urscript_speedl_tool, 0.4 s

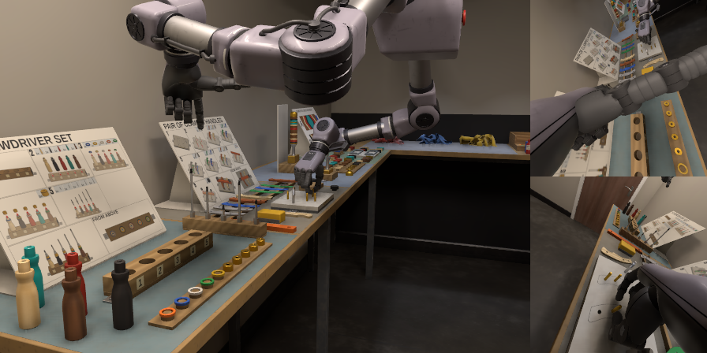R 148 316 1444, 0 100 0, -64 0 -77, 9, tips 15 29 109, 22 62 110, 5 44 68, -12 42 60, -27 39 55. L -141 74 903, 3 99 -17, 14 -17 -97, 76, tips 122 -1 32, 30 -143 97, 5 -40 64, -11 -38 59, -27 -36 55. Base. Camera 1196, 0 18 98, 100 0 0

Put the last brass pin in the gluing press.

speedl(in_tool([0.000, 0.000, -0.037, 0.00, 0.00, 0.00]), a=5) # right
rq_move(234) # right
set_thumb([0.000, 0.000, 0.000]) # right
set_index([0.000, 0.000, 0.000]) # right
set_middle([0.000, -0.003, 0.011]) # right
set_ring([0.001, -0.006, 0.012]) # right
set_little([0.001, -0.002, 0.007]) # right
speedl(in_tool([0.000, 0.000, 0.000, 0.00, 0.00, 0.00]), a=5) # left
rq_move(53) # left
set_thumb([0.000, 0.000, 0.000]) # left
set_index([0.000, 0.000, 0.000]) # left
set_middle([0.000, 0.000, 0.000]) # left
set_ring([0.000, 0.000, 0.000]) # left
set_little([0.000, 0.000, 0.000]) # left
set_base([0.000, 0.000, 0.000])
